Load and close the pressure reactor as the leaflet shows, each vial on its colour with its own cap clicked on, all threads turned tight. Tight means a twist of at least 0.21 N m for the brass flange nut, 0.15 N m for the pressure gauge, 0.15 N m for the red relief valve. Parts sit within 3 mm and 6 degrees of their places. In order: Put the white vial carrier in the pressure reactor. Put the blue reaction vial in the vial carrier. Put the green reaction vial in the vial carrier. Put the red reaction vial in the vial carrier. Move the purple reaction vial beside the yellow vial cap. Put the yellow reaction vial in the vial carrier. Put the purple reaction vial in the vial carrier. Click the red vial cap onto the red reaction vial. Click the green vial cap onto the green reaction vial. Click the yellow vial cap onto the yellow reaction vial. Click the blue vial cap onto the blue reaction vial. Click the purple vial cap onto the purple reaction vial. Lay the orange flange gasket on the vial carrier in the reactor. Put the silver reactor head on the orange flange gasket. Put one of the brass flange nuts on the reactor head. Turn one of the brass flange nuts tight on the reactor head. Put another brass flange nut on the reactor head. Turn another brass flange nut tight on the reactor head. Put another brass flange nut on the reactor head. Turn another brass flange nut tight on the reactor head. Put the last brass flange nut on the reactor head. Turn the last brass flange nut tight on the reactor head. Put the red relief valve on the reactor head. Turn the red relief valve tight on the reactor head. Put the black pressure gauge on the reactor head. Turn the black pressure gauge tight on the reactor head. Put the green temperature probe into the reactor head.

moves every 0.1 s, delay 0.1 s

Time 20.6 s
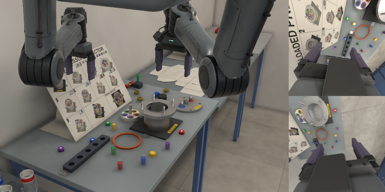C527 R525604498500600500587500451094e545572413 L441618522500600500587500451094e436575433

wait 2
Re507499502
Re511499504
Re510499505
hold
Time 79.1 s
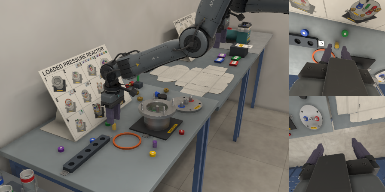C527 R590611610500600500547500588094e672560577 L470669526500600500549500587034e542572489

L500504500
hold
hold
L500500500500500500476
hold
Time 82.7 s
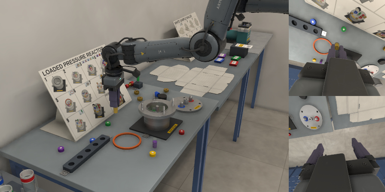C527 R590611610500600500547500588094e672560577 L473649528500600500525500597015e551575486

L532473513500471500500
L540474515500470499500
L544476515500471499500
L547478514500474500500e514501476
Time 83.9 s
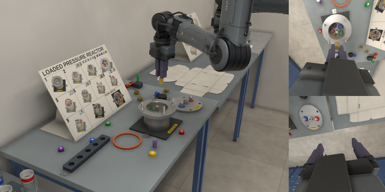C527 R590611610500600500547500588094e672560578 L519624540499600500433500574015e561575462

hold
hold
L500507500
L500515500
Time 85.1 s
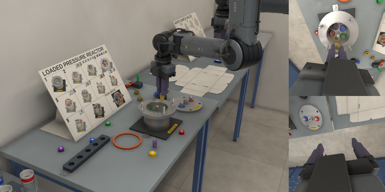C527 R590611610500600500547500588094e672560578 L520643540500600500432501574015e572576470

L499501500
hold
hold
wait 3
L501507500
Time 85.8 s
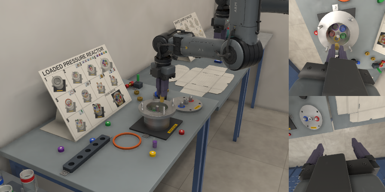C527 R590611610500600500547500588094e672560578 L520644540500600500432500574015e572576470

L501514500
L502519501501500501500
L501523501
L501522500
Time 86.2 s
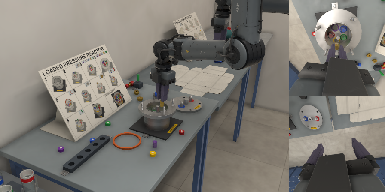C527 R590611610500600500547500588094e672560578 L520651540500600500432500574015e575576472

L500519500
L500515500
L500512500
L500510500
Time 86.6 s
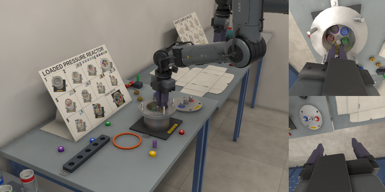C527 R590611610500600500547500588094e672560578 L520659540499600500432499573015e577576477

L500508500
L499505500
L499502500
L500501500
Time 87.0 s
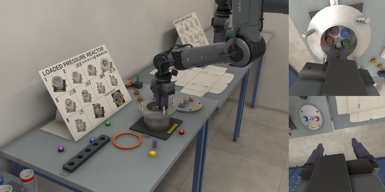C527 R590611610500600500547500588094e672560578 L520662540499600501432499574015e577576478

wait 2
L500500500500500500510
L500500500500500500503
L500496500
L500488500
L501477500500500500515
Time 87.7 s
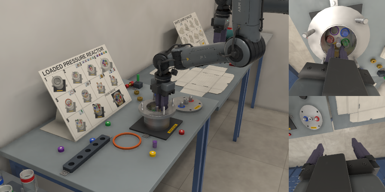C527 R590611610500600500547500588094e672560578 L520661540499600500432499573018e577576478

L500468499
L498465489500512500500
L496469472500533499500
L494478458499548500500
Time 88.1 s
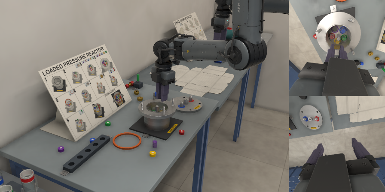C527 R590611610500600500547500588094e672560578 L519647536499600501444499583018e575576470

L492488453499553500500
L492500453499554500500
L492511454500554500500
L492522455500553500500
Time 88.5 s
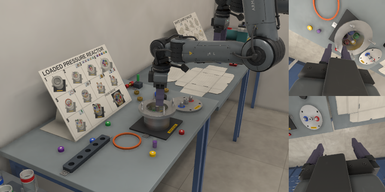C527 R590611610500600500547500588094e672560577 L516644516499600500521500598033e584572460

L493534457499550500500e498498489
L494536463499543500500e485499480
L495529473500531500500
L497522485500518500500
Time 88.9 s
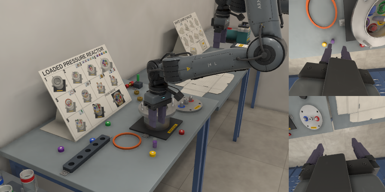C527 R590611609500600500547500588094e672560578 L513657498500600500579500561033e585571456

L499516494500508500500
L499509499
L500505500
hold
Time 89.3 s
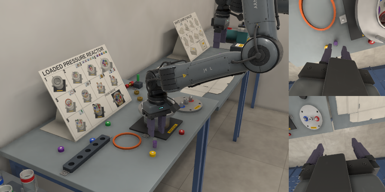C527 R590611610500600500547500588094e672560578 L513663496500600500586500551033e580571452

L500501500
hold
hold
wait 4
L498506500500501500500
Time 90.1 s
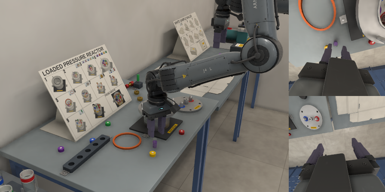C527 R590611610500600500547500588094e672560578 L513664496500600500586500552033e580571452

L495511499
L496512499
L499511501
L501507500
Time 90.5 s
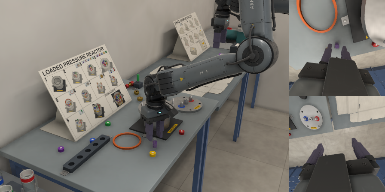C527 R590611610500600500547500588094e672560578 L511668495500600500586500551033e577572452

L500503500
L500502500
hold
L500500500
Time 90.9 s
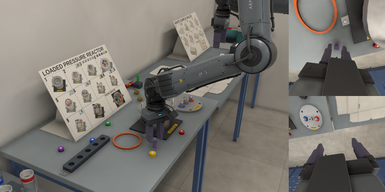C527 R590611610500600500547500588094e672560578 L511670496500600500586500551033e576572452

L500499500500500500476
hold
L500500500
hold
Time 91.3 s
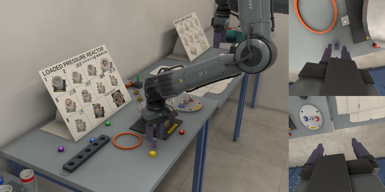C527 R590611610500600500547500588094e672560578 L511670496500600500586500551033e576572452

hold
hold
hold
L500500500500500500495
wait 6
L500492500
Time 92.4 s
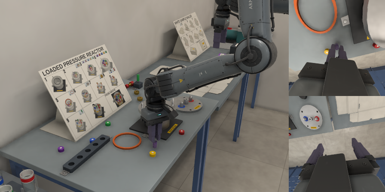C527 R590611610500600500547500588094e672560578 L511670496500600500586500551014e576572452

L500481502500501500500
L501469514500509500500
L503459527500517500500
L502454535500521500500
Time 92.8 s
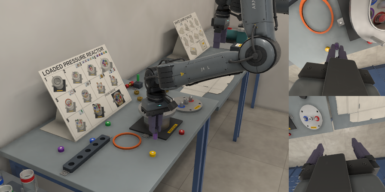C527 R590611609500600500547500588094e672560578 L512659500499600500591500542014e579571452

L503455537500523499500
L503466543499527499500
L503480547499529500500
L502491541500525500500
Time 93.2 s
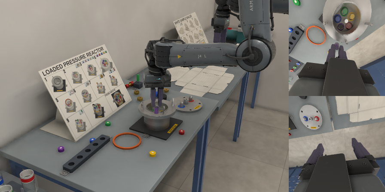C527 R590611610500600500547500588094e672560578 L513642518500600500600500505014e580574462

L502498530500519500500
L502505517500511500500
L501508507501504500500
L500507501501501499500
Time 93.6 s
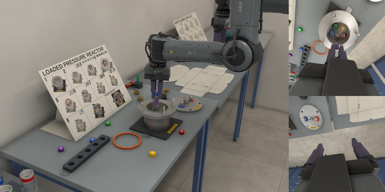C527 R590611610500600500547500588094e672560578 L514643529499600499598500481014e571575466

L500504500
L500501501500500500500
L500500500
hold
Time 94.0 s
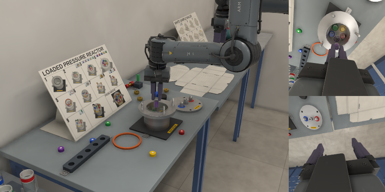C527 R590611610500600500547500588094e672560578 L514644529500600500598500480014e570575466

hold
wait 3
L500507500
L500514500
L500520500
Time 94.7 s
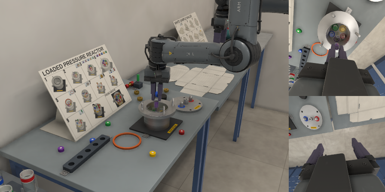C527 R590611610500600500547500588094e672560578 L514644529500600500598500481014e569575465

L500523501
L500523500
L499519499
L500515499
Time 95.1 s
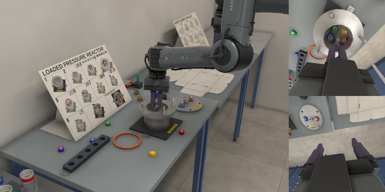C527 R590611610500600500547500588094e672560578 L514655529500600500598500481014e562575461

L500512501
L500510501
L500508499
L500505499
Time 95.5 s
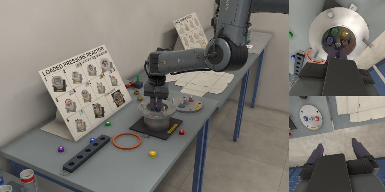C527 R590611610500600500547500588094e672560578 L514660529500600500598500481014e558574460

L500503500
hold
hold
L500502501500499500510
L500502501500499500503
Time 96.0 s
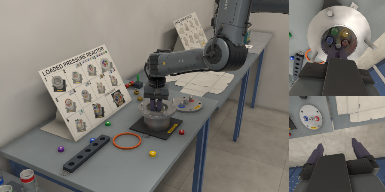C527 R590611610500600500547500588094e672560578 L513662529500600500598500481014e557574460

L501497500500500500500
L501489500
L500477501500501500523
L501466501500502500500
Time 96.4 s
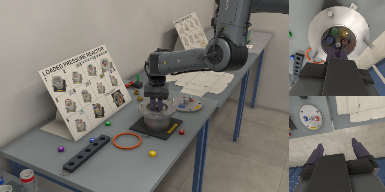C527 R590611610500600500547500588094e672560578 L514660529500600500598500481017e559575460

L505463498500510500500
L512467495500525500500
L517477493499539500500
L521491492499548500500
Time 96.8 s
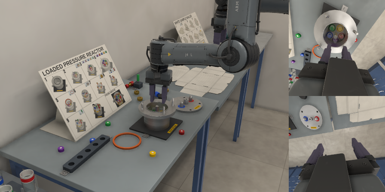C527 R590611610500600500547500588094e672560578 L516645528500600500593500463037e569575464

L523501491500553500500
L524508490500555500500
L524514492500555500500e455489462
L524520491499555499500e446484464
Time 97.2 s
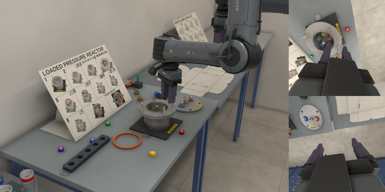C527 R590611610500600500547500588094e672560577 L526644525499600500539501408037e565574455

L525529491499553499500e445481473
L524539491500551499500e449482485
L520541491501544499500
L513536493501532499500
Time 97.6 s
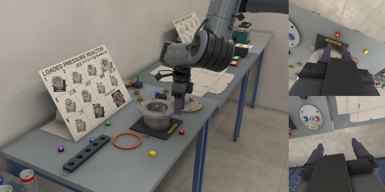C527 R590611610500600500547500588094e672560578 L536654521499600499468499405037e541566444

L508527496500520500500
L504518499500509500500
L501511500501503500500
L500506499
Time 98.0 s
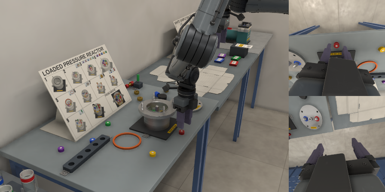C527 R590611610500600500547500588094e672560578 L541669519500600499431499428037e534565447

L500503499
hold
hold
hold
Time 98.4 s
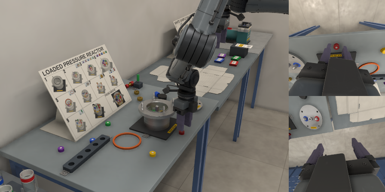C527 R590611610500600500547500588094e672560578 L541670519500600500430500429037e534565447

L499506501
L499512501
L499512501500499500500
L499510501
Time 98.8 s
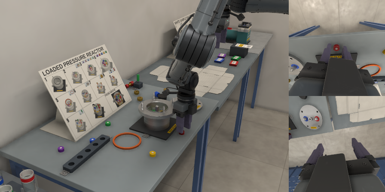C527 R590611610500600500547500588094e672560578 L541674519500600500430500428037e534565448

L499507501
L500504500
hold
hold
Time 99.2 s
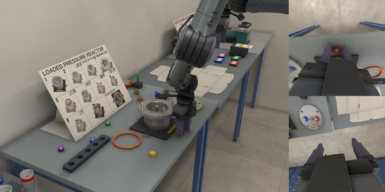C527 R590611610500600500547500588094e672560578 L541676519500600500431500428037e534566450

L500500500500500500478
hold
hold
hold
hold
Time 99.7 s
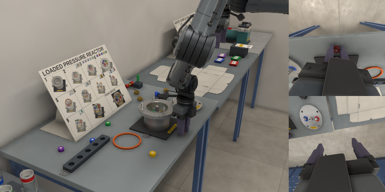C527 R590611610500600500547500588094e672560578 L541676519500600500431500428022e534566450

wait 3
L500491500
L500480500500498500500
L498464501499487500500
L495451505500474499500
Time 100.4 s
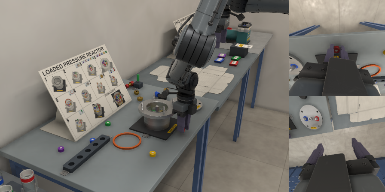C527 R590611610500600500547500588094e672560578 L541672519500600500432500427022e534565448

L492450506500464500500e535507489
L490457506499458500500e548513500
L489474506499451500500e550515509
L487489507499446500500e546513514
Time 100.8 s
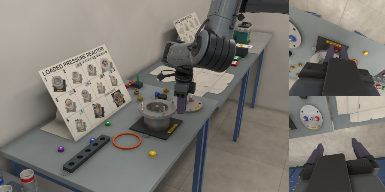C527 R590611610500600500547500588094e672560577 L538651522500600500476501403022e548568443

L488497507499445500500e540509515
L488499508500445501500e534506514
L488498508500446501500e527504512
L488498507500446501500
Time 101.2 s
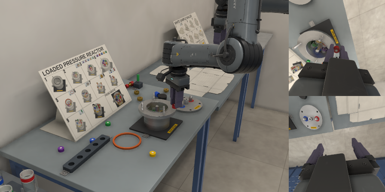C527 R590611610500600500547500588094e672560578 L532648525500600500556500417022e566572450

L488498508500445501500
L488498508500445500500
L488498508500446500500
L488499507500446501500
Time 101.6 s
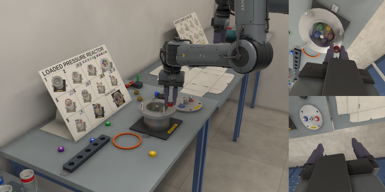C527 R590611610500600500547500588094e672560578 L527647528500600500599500487022e574573456

L488499507500446501500
L488499507500448500500
L490500507500455500500
L492502505500464501500
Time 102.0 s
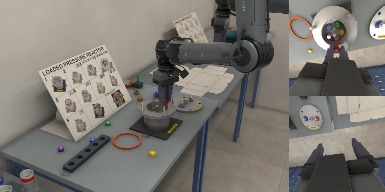C527 R590611610500600500547500588094e672560578 L522647531501600500576500565022e576574461

L495505503500479501500
L498509501500492500500
L500508500
L500504500
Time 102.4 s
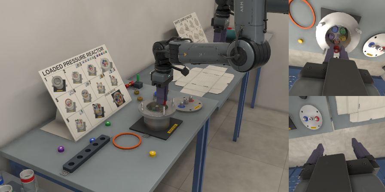C527 R590611610500600500547500588094e672560578 L519649533500600500548500587022e575575464

hold
hold
hold
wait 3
L501506500
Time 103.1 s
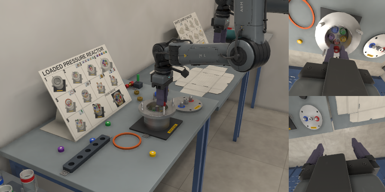C527 R590611610500600500547500588094e672560577 L519650533500600500549500587022e575575464

L501512499
L500514500
L500515500
L500512500
